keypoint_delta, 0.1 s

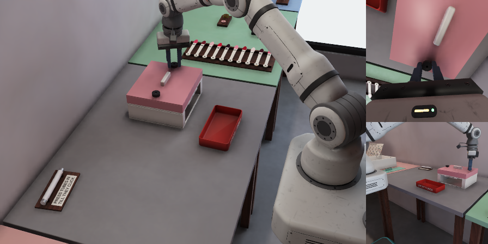R -50 867 1409, 0 100 0, -99 0 -12, 25. Base. Camera 992, -1 63 78, 100 2 0

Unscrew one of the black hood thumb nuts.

R499500501472501506529500493 B500500500
